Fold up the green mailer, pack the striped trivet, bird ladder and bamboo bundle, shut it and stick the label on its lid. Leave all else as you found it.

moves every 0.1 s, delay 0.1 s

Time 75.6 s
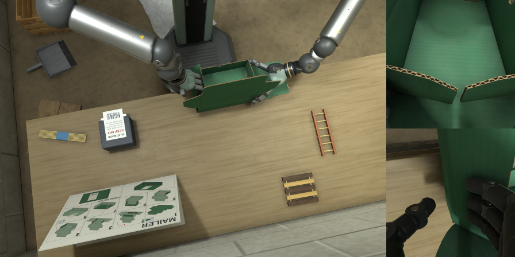C579 R503760337524597504595476520035t500473645i523525646m500525646r477527646e419667356 L562780350415550483480500598126t500594632i523418640m500422644r477423645e647699423

R505514502500500499500r500501501
R502510502
R500505501i500502501 Lt500477512
Rr500499500
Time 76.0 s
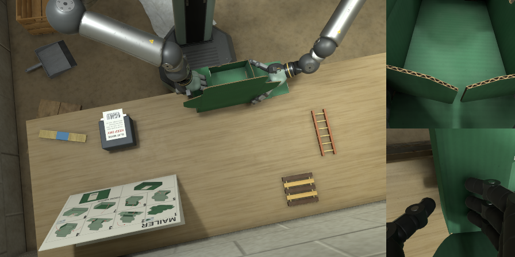C579 R505765337524597504595475520035t500473645i523525646m500525646r477527647e421669355 L562780350415550483480500598126t500595632i523419640m500423644r477424645e647699423

Rm500501501
Rr500499500 L499499500500500500500
Ri500503501
L499500500
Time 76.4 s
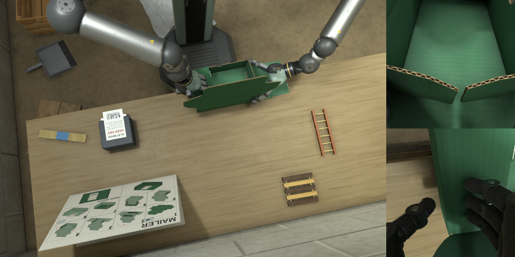C579 R505765337524597504595475520035t500473645i523525646m500525647r477527647e421669355 L562780350415550483480500598126t500595632i523419640m500423644r477424645e647699423

hold
Lt500478512r500517506
Ri500503501m500502500 L499499501
hold
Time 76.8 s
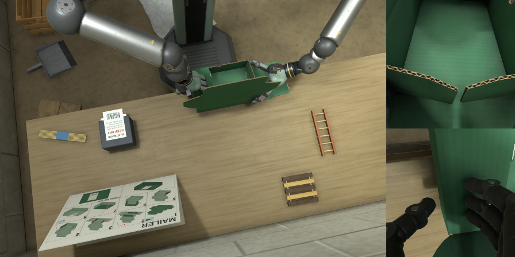C579 R505765337524597504595475520037t500473645i523525646m500527647r477526647e421669355 L562780350415550483480500598126t500595632i523419640m500423644r477423645e647699423

hold
Lt500479511i500503501m500515505
Ri500503501 Lt500487508i500502501m500510504r500511504
Lt500497502i500500501m500502501r500503501
Lt500501500i500499500m500499500r500499500
Lt500500499i500499499m500499499
Rm500499500 Lt500500499i500499498r500499499
Ri500503501 Lt500500499i500498498m500499499r500499499
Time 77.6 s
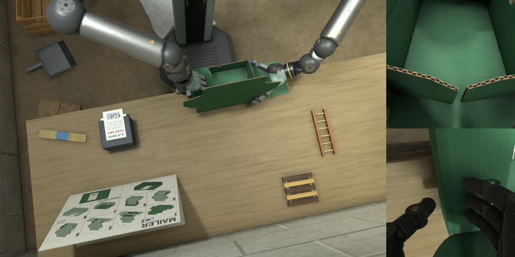C579 R505765337524597504595475520037t500473645i523526646m500527647r477526647e421669355 L562780350415550483480500598126t500597630i523418640m500421643r477422645e647699424

Lt500504497i500495498m500496498r500496498
Lt500507494i500488495m500487492r500490493
Ri500503501 Lt500506494i500489495m500484490r500488491
Lt500503496i500491495r500487490
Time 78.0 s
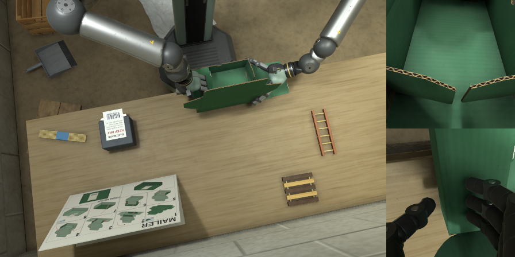C579 R505765337524597504595475520036t500473645i523526647m500526647r477526647e421669355 L562780350415550483480500598126t500601627i523409636m500413639r477416641e647699424

Lt500500499i500496497r500490493
Lt500499501
R499502501500500501500 Lt500498502
R500505501499500503500 Lt500497503
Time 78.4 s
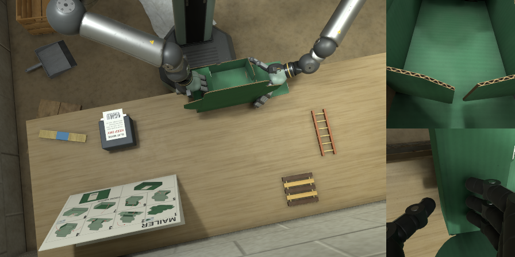C579 R505765337524597504595475520036t500473645i523526647m500526647r477526647e421669355 L562780350415550483480500598126t500602625i523404632m500404633r477405633e647699424

R502508501499500507500 Lt500497503
R504510502498500512500 Lt500497503
R505513502497500515500 Lt500497503
R504515502497500513500 Lt500497503
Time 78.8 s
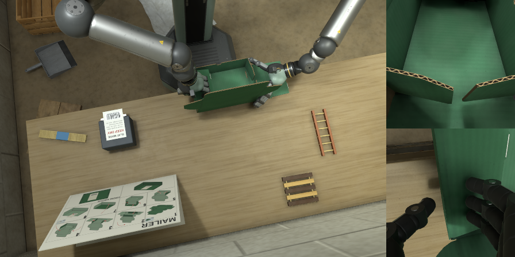C579 R507769337509600501597491521035t500473645i523528647m500525646r477526647e434668351 L562780350415550483480500598126t500599628i523404632m500404633r477405633e647699423

R501516502498500509500i500499500 Lt500497503
R497514501i500498499m500501501
R495511500
R496506500500500501500 Lt500499500
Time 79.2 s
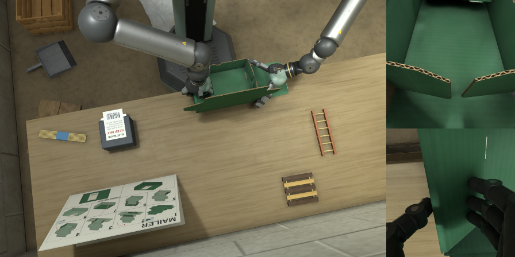C579 R508774338501600500598499521036t500472645i523527647m500526647r477526647e441670349 L562780350415550483480500598126t500597630i523404632m500404633r477405633e647699423

Ri500499500 Lt500500499
hold
Ri500499500
Rm500499500r500499500
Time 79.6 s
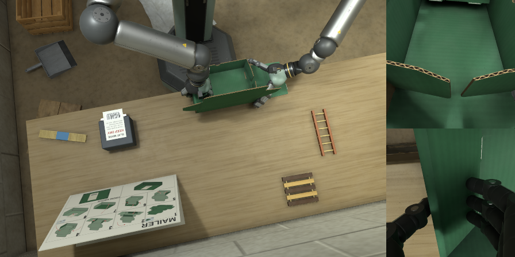C579 R508775337500600499598500521037t500472645i523526646m500526647r477526647e442670349 L562780350415550483480500598126t500597630i523404632m500404633r477405633e647699424

hold
hold
L500499500
Rt500501500
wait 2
